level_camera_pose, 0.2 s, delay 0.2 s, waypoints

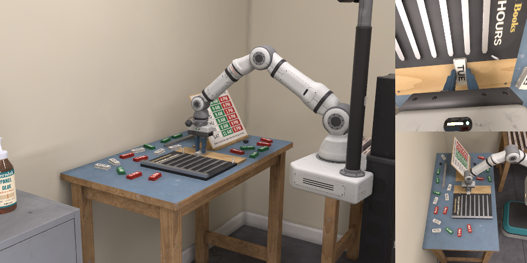R 16 635 2247, 0 100 1, -83 0 56, 23. Base. Camera 669, 0 24 97, 100 0 0
R504659812500600501417500556023 B500500500

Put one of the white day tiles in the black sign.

R503660810500600500417500556000
